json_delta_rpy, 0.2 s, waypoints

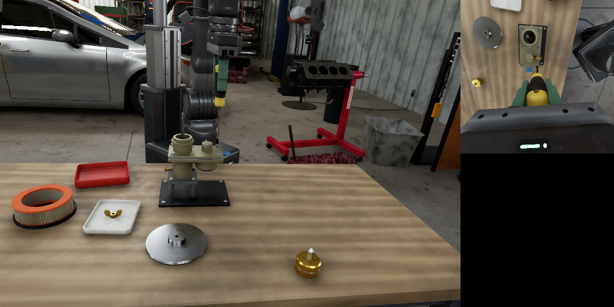R 356 -250 294, 0 0 -100, -83 56 1, 32. Base. Camera 863 -846 439, -56 73 -39, 77 63 7

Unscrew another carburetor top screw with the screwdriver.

{"arm": {"position": {"x": 0.2, "y": 0.3, "z": -4.9}, "rotation": {"roll": -0.5, "pitch": -0.1, "yaw": -11.2}, "grip": 0.20}, "base": {"forward": 0.1, "left": 0.1, "turn_left": 0.0}}
